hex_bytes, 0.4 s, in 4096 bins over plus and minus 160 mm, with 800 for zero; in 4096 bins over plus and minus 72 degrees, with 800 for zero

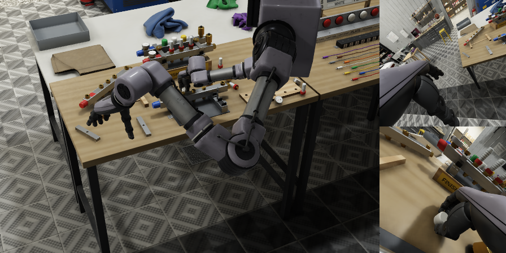R -32 1317 1978, -1 100 1, -41 -1 91, 26, tips 15 26 124, 22 66 126, 5 67 125, -12 42 56, -28 40 51. L -215 877 1131, 0 100 0, 75 0 -66, 96, tips 15 12 123, 26 -105 124, 5 -106 125, -16 -106 122, -40 -102 103. Base. Camera 1335, 0 61 79, 100 1 0

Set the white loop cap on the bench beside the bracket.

8028017438008008008F27FF79B8028108878038008578008017F084A8047EA83C800800800800800800000800800800800800800800800800800800800800800800800800800
